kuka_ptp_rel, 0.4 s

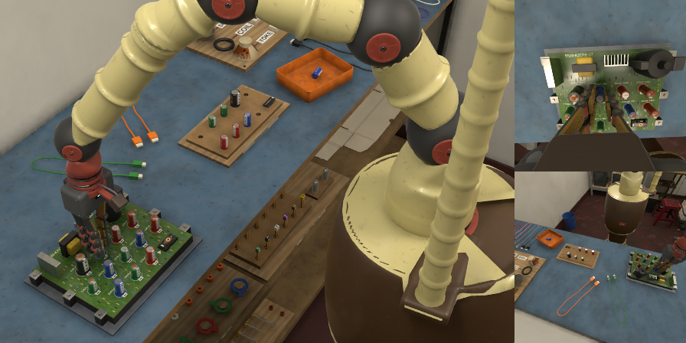R joints -21 34 31 79 -1 35 29, 617 226 827, 1 -1 -100, -13 -99 1, 16. Torso joints 245. Camera -86 982 1961, 31 -66 -69, -90 -44 1

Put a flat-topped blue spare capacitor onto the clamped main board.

PTP_REL {A1 0.02, A2 0.52, A3 0.15, A4 -0.26, A5 -0.01, A6 -0.41, A7 -0.01}
GRIP(0.0)
